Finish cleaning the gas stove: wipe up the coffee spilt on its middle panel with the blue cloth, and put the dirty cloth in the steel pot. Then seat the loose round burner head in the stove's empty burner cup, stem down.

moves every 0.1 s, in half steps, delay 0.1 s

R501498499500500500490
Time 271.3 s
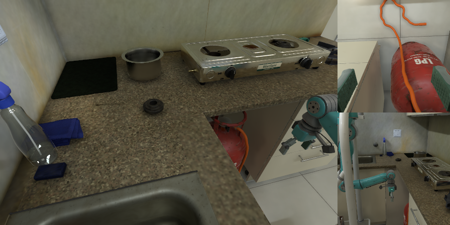C540 R626651364500600500403500477096

R494492497501502501500
R485484495503504503500
R468468495504508507500
R448450494507512513500
R434436493508514517500
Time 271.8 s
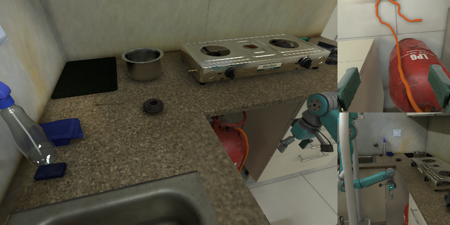C540 R621646363496600502402497482086

R427428492509516519500
R423426490509518522500
R421426489508518523500
R423424490508518523500
R423424490508518523500
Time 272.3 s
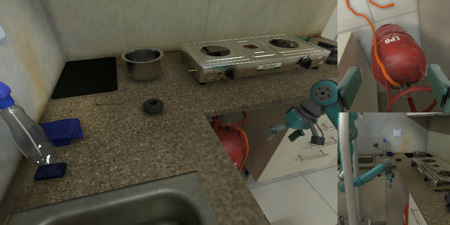C540 R600627361480597513402480497086

R421424491506518524500
R421422491505518523500
R420424490503516524500
R420426490503516524500
R417430490501516524500
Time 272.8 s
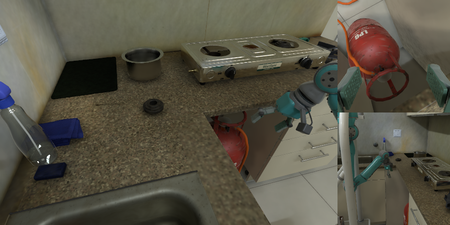C540 R578607359464590523409461512086

R413434488499516523500
R408438489496516523500
R406444489493516522500
R406450489491516519500
R403456489488516519500
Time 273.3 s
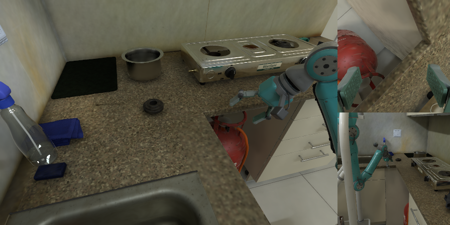C540 R554590356451583527421445527086

R399462488485514519500
R397468489482514516500
R396474490481514515500
R394480489480514513500
R396486488477512510500
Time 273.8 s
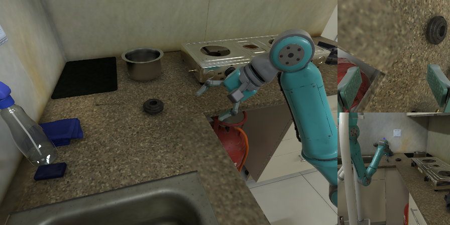C540 R526582354443579522435440546086

R394490489476512509500
R394494489476512509500
R394496489474512508500
R394494489474512508500
R394494489474512508500
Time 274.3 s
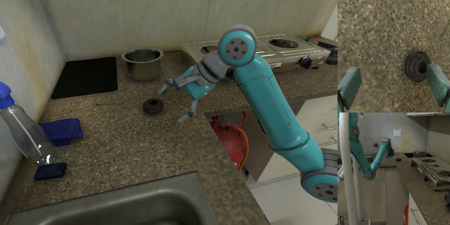C540 R496581351440579511445450567086

R394494489474512508500
R394494489473512506500
R396496490474512505500
R397496489474512505500
R396494488474512505500
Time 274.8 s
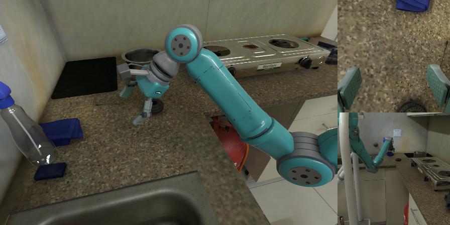C540 R467580348437578498456466583086

R394494489473512503500
R394494489473512503500
R397494492473512503500
R401494491476512503500
R408494492477512502500
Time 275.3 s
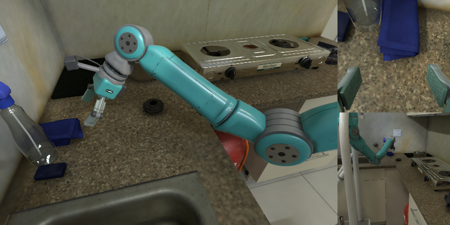C540 R438580345435575486466488593086

R428494493480508502500
R453494497487506501500
R477496499494504503500
hold
hold
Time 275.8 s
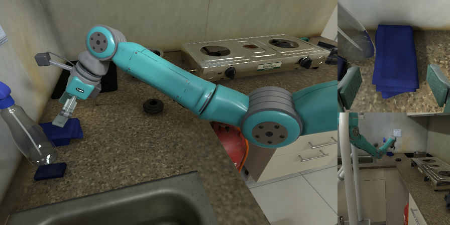C540 R423579343434572480472500596086

hold
R503496500500500500500
R500498500
R494506497
R489518494
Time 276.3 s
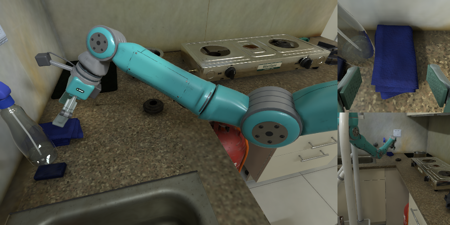C540 R423580344433572480472500596086

R485534492
R482544492
R486544494
R493536495
R500530497
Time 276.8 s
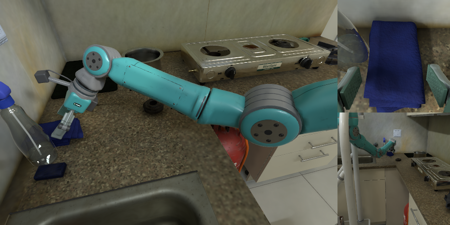C540 R418591342434572480472500596086

R503522497500500500460
R504512499500500500490
R503504500501500501490
R503500500500500500490
R501496499500500500500
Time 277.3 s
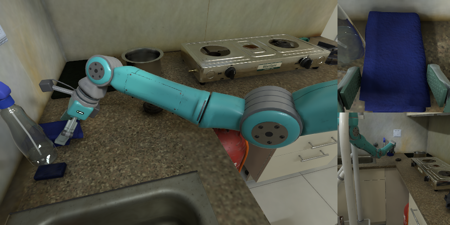C540 R418596342433572480472500596082

R501494499500500500490
R503496497500500500490
R503496497500500500490
R501496499500500500490
R501496499500500500490
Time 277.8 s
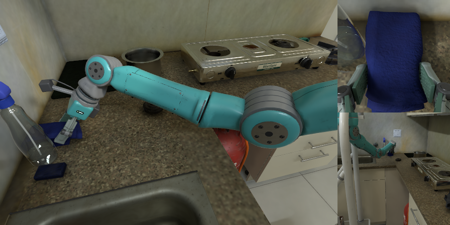C540 R418595342434572480472500596066

R503496500500500500490
R504498499500500500490
R501496499501500501490
R501496499501500501490
R503496497500500500490
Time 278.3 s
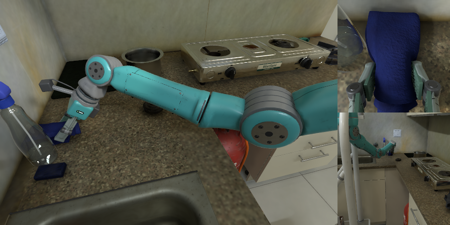C540 R418595342433572480472500596045

R503498497500500500490
R501498499500500500490
R501496499500500500490
R501496499500500500490
R503498497500500500490
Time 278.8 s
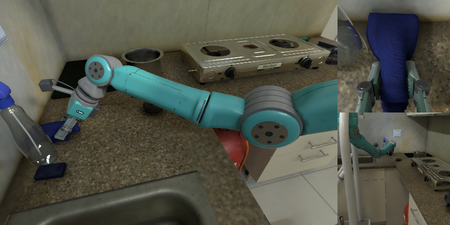C540 R418595342433572480472500596028

R504498499500500500490
R503498500500500500490
R501496499500500500490
hold
hold
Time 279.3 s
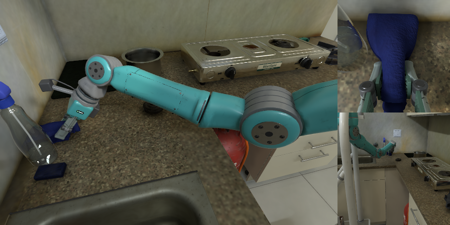C540 R418595342433572480472500596025

hold
hold
R506486500
R510470502
R518446505
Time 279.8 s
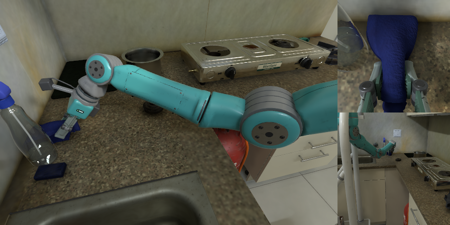C540 R419594342433572480472500596025

R527428505
R535420511499502499500
R543424517500504497500
R557432526499506496500
R568440532499510496500
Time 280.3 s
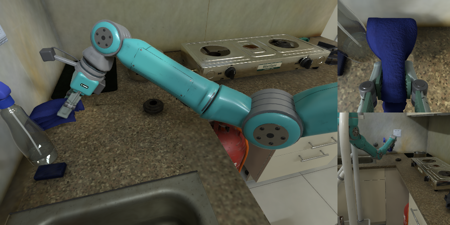C540 R428575346434573482474500597025

R581454540499514493500
R589470546500518492500
R593482550499520493500
R596492550499520493500
R596496553500522492500
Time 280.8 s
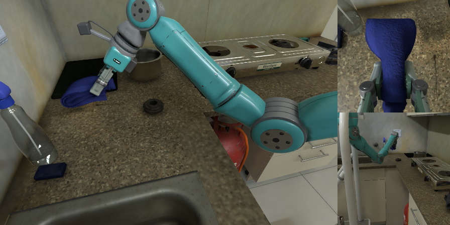C540 R450567358436576491488502599025

R596498553500522492500
R596496553499522493500
R597496555499522493500
R596496553502524493500
R596496553502524496500
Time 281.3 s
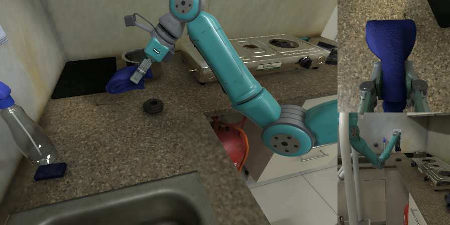C540 R476566372440580503508502600024

R596498553502524496500
R596498553500524494500
R596496553502524496500
R597496555503524497500
R596496553501524499500
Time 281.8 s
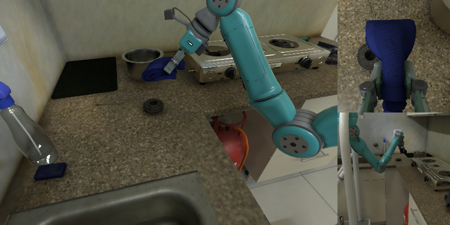C540 R502566387444581516528501596024

R596496553501524499500
R597496555501524499500
R596496553501524499500
R594498552503524500500
R594496552504524502500
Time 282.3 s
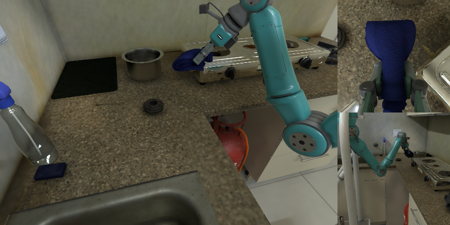C540 R528565401448581528547500588024

R596496553504524502500
R594496552503524500500
R594494552504524502500
R594494552506524503500
R594496552504522504500
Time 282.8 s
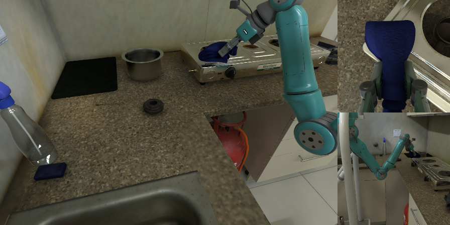C540 R554564416453579540564498577024

R593496550504522504500
R593494550504522504500
R593494550504524504500
R593498550505522506500
R589500549505520506500
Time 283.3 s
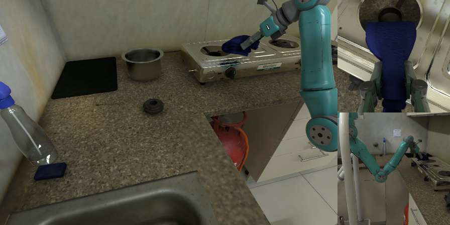C540 R579564430458575551577499563024

R574508538503516503500
R557516529500512500500
R544526521497508497500
R535530517496506496500
R526528511496504496500
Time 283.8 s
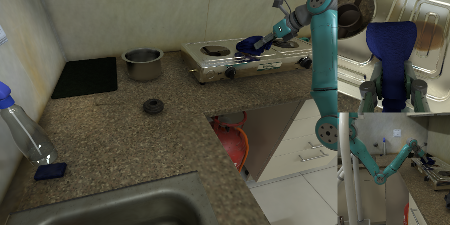C540 R596569439463575555583500555024

R518522508496502496500
R511512503
hold
R500498497500504500500
R499498499
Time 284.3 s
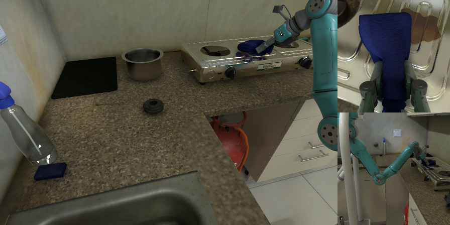C540 R600573441465576554584500555024

hold
hold
hold
hold
R500500503
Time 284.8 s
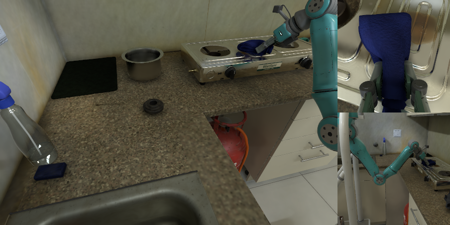C540 R600573441465576554584500554024

R498502513
R493502528
R487502548
R485502563
R489502570
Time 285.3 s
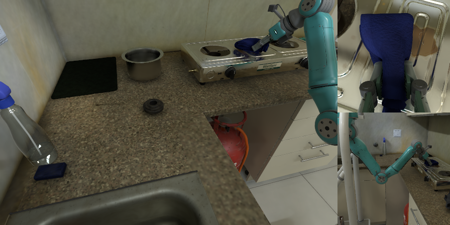C540 R598573449465577554584500555024

R499502566
R522502550
R543504529
R550504495
R547504465
